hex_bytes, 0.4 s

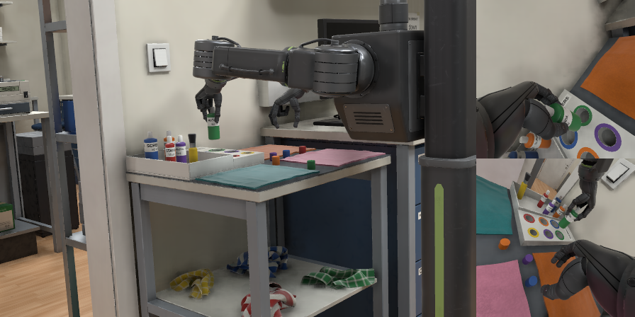R 135 192 1846, -1 100 0, -100 -1 7, 42, tips 13 12 105, 20 66 106, 5 67 105, -9 34 56, -18 33 50. L -83 163 1832, 0 100 0, 51 0 -86, 27, tips 13 -18 104, 20 -58 105, 4 -58 105, -9 -35 47, -18 -35 43. Base. Camera 1095, -1 15 99, 100 5 0

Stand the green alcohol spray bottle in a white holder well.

8008008008008008007B780080080080080080080080080080080080080080080088277F8F07F37FF7EDD79800800800800800800800800800800800800800800800800800800
